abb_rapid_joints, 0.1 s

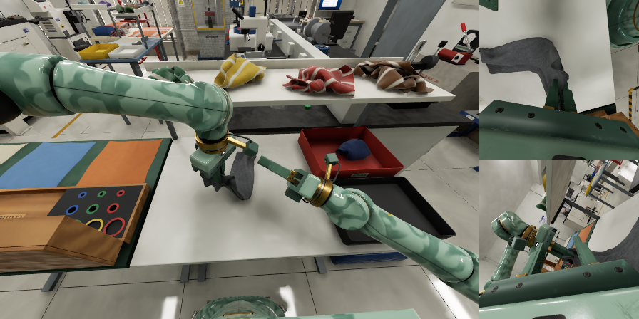R joints 19 52 -38 134 -113 0 -151, 431 -81 205, 55 82 15, 59 -26 -76, 55. L joints 115 19 -106 107 128 -90 -12, 432 39 149, 0 0 -100, -83 56 0, 6. Torso joints 273. Base. Head -3 48. Camera 172 -4 506, 67 -3 -74, -5 -100 0
T_ROB_R: MoveAbsJ [18.6,52.4,-38.1,133.5,-113.3,0.2,-150.7], vmax, fine, tool0;
T_ROB_R: g_MoveTo 55.3;
T_ROB_L: MoveAbsJ [115.3,18.9,-105.5,107.4,127.5,-90.5,-12.2], vmax, fine, tool0;
T_ROB_L: g_MoveTo 6.0;
Set_torso [272.7];
Set_base [0.0,0.0,0.0];
Set_head [-2.9,47.9];

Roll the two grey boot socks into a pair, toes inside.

T_ROB_R: MoveAbsJ [18.5,52.3,-37.9,133.5,-126.7,0.2,-163.9], vmax, fine, tool0;
T_ROB_L: MoveAbsJ [115.3,18.9,-105.5,107.4,127.6,-90.5,-12.1], vmax, fine, tool0;
T_ROB_L: g_MoveTo 4.1;
Set_base [0.0,0.1,0.0];
Set_head [-3.1,48.0];
